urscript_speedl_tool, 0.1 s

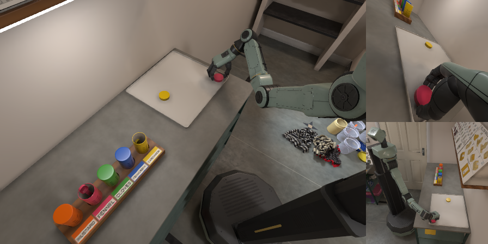R 242 797 868, 0 100 0, -99 0 -17, 56, tips 19 15 149, 31 91 150, 8 90 150, -14 49 80. Base. Camera 822, 3 83 56, 100 -4 0

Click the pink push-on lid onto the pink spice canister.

speedl(in_tool([0.000, 0.000, 0.000, 0.00, 0.00, 0.00]), a=5)
rq_move(171)
set_thumb([0.015, 0.174, -0.050])
set_index([-0.010, -0.079, -0.019])
set_middle([-0.005, -0.076, -0.025])
set_ring([0.000, 0.000, -0.029])
set_base([0.000, 0.000, 0.00])
